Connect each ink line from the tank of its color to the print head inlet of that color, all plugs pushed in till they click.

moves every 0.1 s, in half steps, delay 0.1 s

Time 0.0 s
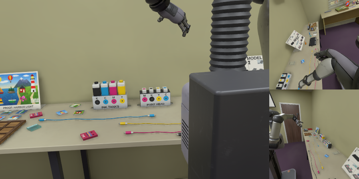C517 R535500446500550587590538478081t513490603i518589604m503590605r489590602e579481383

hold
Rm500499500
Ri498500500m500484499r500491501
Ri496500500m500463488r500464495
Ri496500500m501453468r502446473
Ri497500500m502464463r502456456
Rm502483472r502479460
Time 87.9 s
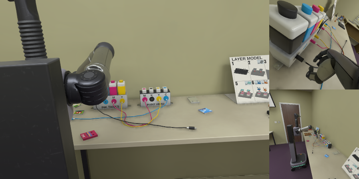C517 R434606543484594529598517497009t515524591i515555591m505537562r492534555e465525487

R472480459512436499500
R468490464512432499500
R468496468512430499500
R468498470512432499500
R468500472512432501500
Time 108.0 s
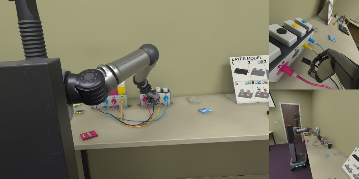C517 R520612545486592537598517495000t514531590i516543591m506538553r492535547e513529466

R499500510506512498500
R499498510
R499498510
R499498510
R499498510
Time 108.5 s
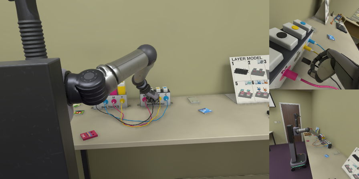C517 R520613547489591541598517488000t514531590i516543591m506538553r492535547e511529469

R499498510
R499498510
R497498512
R497496516
R495496520
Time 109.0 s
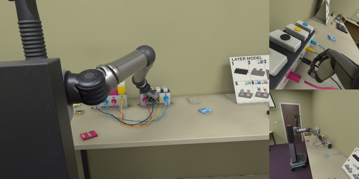C517 R520613550489591541598517488000t514531590i516543591m506538553r492535547e509530470

R493498524
R491498527
R492498529
R493498522
hold
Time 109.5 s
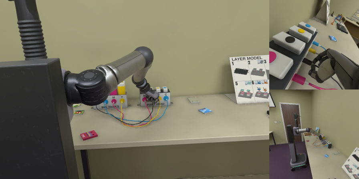C517 R520613552490591540598517488000t512532589i516544591m506538553r492535547e507532473

hold
hold
R496498504t505515492i503485490r500501500
R499498490t504505497i501496496m500500502r500500503
R499496480t503493501i499510500m500499505r500499504
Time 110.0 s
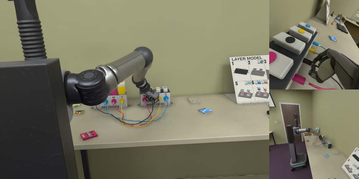C517 R520612552490591541598517488000t512532589i516544591m506538553r492536547e507532473

R499494474t502488502i498514500m500498507r500497506
R498484472t501487503i498515501m500499504r500498506
R499474474t500492501i499508501m499500505r500500505
R500462472t500498499
R500452464
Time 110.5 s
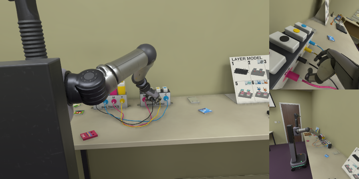C517 R520610548489591541598517489016t514519591i514559592m505536561r492533555e510529469

R501438442t500501500i500499500m500500501
R500426424e553474413
R499420408
R499424406
R497436416
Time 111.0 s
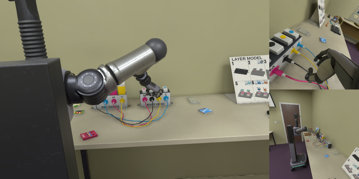C517 R521596534489591541598517488015t514520591i514559592m505537563r492534556e519523454

R496452434
R498468456
R497480474
R497490486
hold
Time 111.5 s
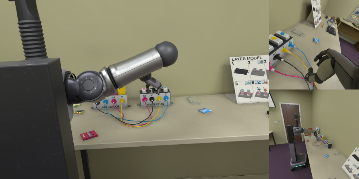C517 R521588522489591541598517489015t514520591i514559592m505537563r492534556e527525439

R498498498
hold
hold
hold
hold
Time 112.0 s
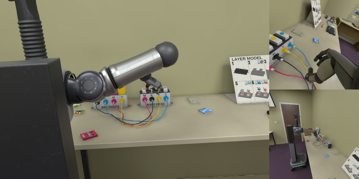C517 R520588522489591541598517488015t514520591i514559592m505537563r492534556e527525438

hold
hold
hold
hold
hold
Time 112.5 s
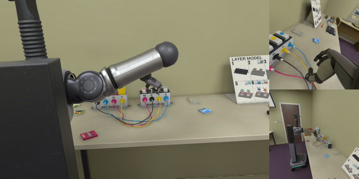C517 R520588522489591541598517488015t514520591i514559592m505537563r492534556e527525438

done
